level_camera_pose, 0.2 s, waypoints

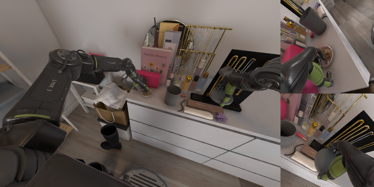R 364 344 316, 0 100 0, 32 0 95, 82, tips 15 -1 125, 21 96 126, 3 97 125, -13 91 122, -27 91 109. L 0 510 512, -7 99 11, -98 -9 19, 24, tips 16 -20 106, 16 -75 107, 6 -44 72, -10 -40 65, -22 -39 58. Camera 518, 0 72 70, 100 0 0
R591586329500600500532500595082t500500500i500500500m500500500r500500500l500500500 L500628378493599511402491519024t500500500i500500500m500500500r500500500l500500500

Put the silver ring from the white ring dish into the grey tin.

R591586329500600500533500594068t500547494i499473500m501484500r501493500l499502499 L501628378496599511402494520019t500499500i501505500m500500502r500500502l500500501
